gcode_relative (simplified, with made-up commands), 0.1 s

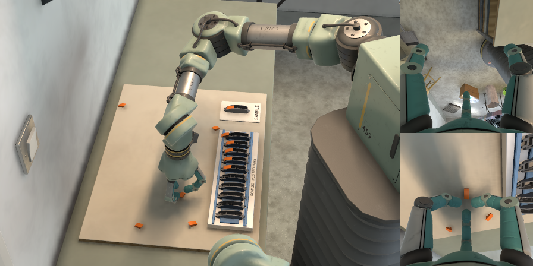R 462 -248 859, 0 0 -100, -31 95 0, 19, tips 0 -18 133, 15 9 132, -15 8 133. L 522 292 1106, 0 0 -100, 0 -100 0, 142, tips 0 82 147, 71 -41 147, -71 -41 147. Base. Camera 722 750 2113, -21 -67 -71, -95 31 -1

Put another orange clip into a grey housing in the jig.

T1 G91 G1 X0.2 Y0.2 Z-2.6 A0.0 B0.0 C0.0 S18.8
